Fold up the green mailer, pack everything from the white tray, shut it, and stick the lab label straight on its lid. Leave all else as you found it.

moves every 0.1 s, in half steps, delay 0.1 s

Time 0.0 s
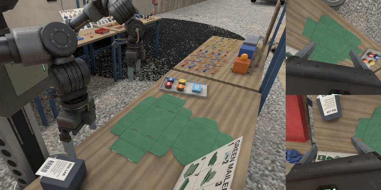C533 R459608348500600500525500597110e404534321 L494602446500600500525500597110e459531497

hold
R500496500 L500496500
R500486500e500486500 L500486500e500486500
R500470500e500470500 L500470500e500470500
R498456500e500456500 L500456500e500456500
R498446500e498450502 L498446502e498450498
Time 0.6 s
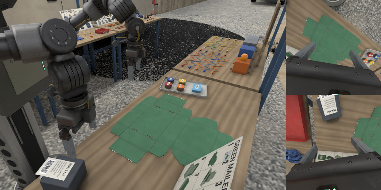C533 R459605348500600500525500597110e404532321 L494599446500600500525500597110e458528496

R498442500e498448502 L498442500e496448498
R500446500e500450502 L500446500e498450498
R500452502e500454500 L500452500e500452500
R500456500e500454500 L500456500e500454500
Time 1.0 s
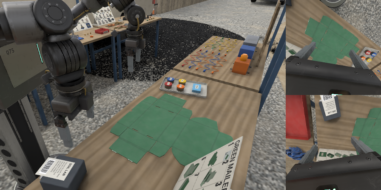C533 R459593348500600500525500597110e404520321 L494587446500600500525500597110e458516496

R500454500e500454500 L500454500e500454500
R500452500e500454500 L500452500e500454500
R500452500e500454500 L498452500e500454500
R500454500e500454500 L498454500e500454500
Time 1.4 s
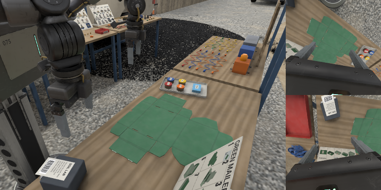C533 R459586348500600500525500597110e404513321 L494580446500600500525500597110e458509496

R500458500e500456500 L500458500e500456502
R500458502e500456500 L502458500e502456502
R500464500e502460498 L500464502e504460504
R500476500e502472496 L500476502e504472504
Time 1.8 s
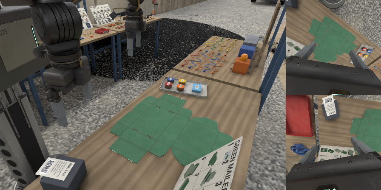C533 R459577348500600500525500597110e404504321 L494571446500600500525500597110e458501496

hold
L500500500
R500500500
hold
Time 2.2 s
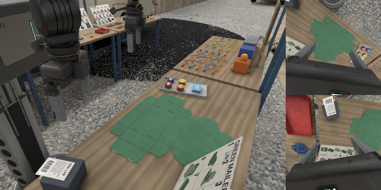C533 R459574348500600500525500597110e404501321 L494568446500600500525500597110e459497497

hold
hold
B500500505
B500500514
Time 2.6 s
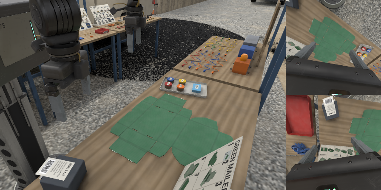C533 R459574348500600500525500597110e404501321 L494568446500600500525500597110e459497497

B500500526
R502498504 B500500537
R502498506 L500500506 B500500548
L500500506 B500500558
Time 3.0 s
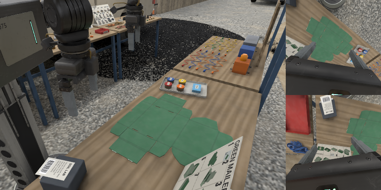C533 R466574357500600500517500599110e416501327 L493568457500600500517500599110e453497507

B500500565
R500500504 B500500572
L498498502 B500500578
B500500581
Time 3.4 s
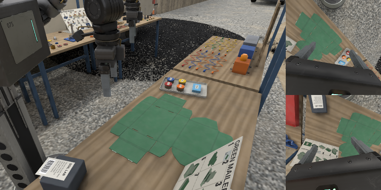C533 R480574378500600500501500600110e433501339 L490568482500600500501500600110e443497522

B500500585
L498500502 B500500584
B500500583
B500500581
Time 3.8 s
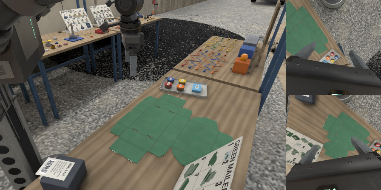C533 R492574412500600500477500597110e456501362 L478568515500600500477500597110e423497543

B500500577
B500500571
B500500565
B500500555
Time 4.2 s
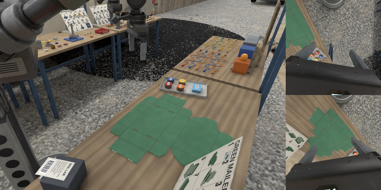C533 R497574445500600500456500590110e472501389 L460568542500600500456500590110e400497558

R500498496 B500500546
L502498496 B500500535
B500500524
R502500496 B500500513
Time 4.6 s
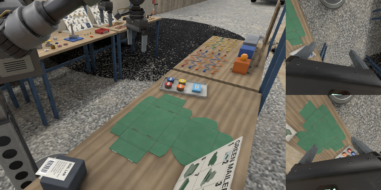C533 R496574465500600500444500583110e479501406 L446568557500600500444500583110e384497564

R502500494 L502500496 B503500504
B510500500
B520500499
R504504504 B530500499
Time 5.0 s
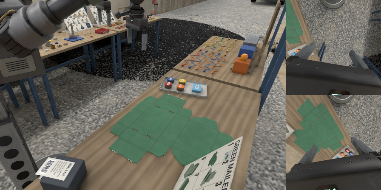C533 R496574468500600500443500582110e481501410 L444568559500600500442500582110e383497566

B540500499
B549500500
B556500500
B561500500
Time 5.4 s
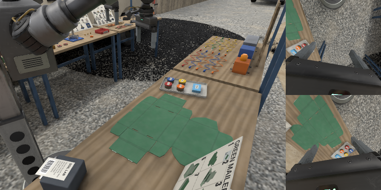C533 R509574477500600500443500582110e494501418 L457568568500600500443500582110e396497574

B567500499
B569500499
B569500499
B569500500
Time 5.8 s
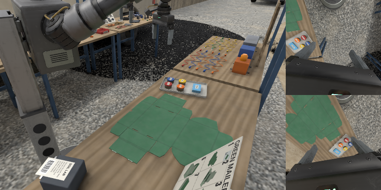C533 R530574492500600500443500582110e515501433 L479568583500600500443500582110e418497589

B566500500
B562500500
B557500500
L498498498 B549500500
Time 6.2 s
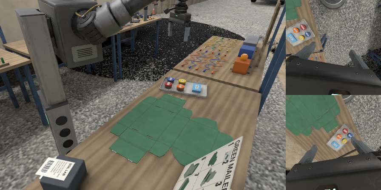C533 R553574508500600500443500582110e538501449 L502568599500600500443500582110e440497605

B541500500
B531500500
B521500500
B511500500
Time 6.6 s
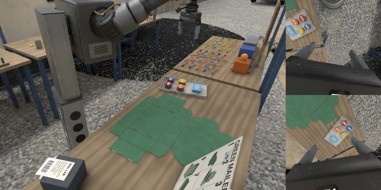C533 R568575518500600500443500582110e552501459 L517569609500600500443500582110e455497615

B503500497
B499500490
B499500481
B500500472
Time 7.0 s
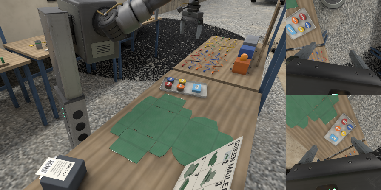C533 R570574518500600500444500583110e554501459 L519568609500600500444500583110e458497616

R504502498 L506500498 B500500463
B500500454
R502500496 L502500496 B500500446
B500500439
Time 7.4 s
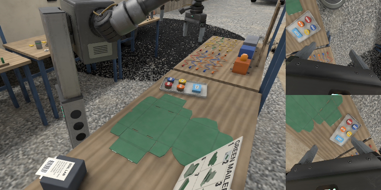C533 R571574503500600500452500588110e549501446 L530568599500600500452500588110e469497612

R498498494 B500500434
B500500427
B500500422
L502500498 B500500419
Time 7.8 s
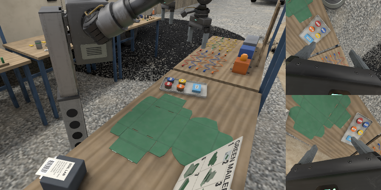C533 R569574475500600500469500595110e537501423 L546568577500600500469500595110e489497601

B500500416
L498498498 B500500413
B500500413
B500500413
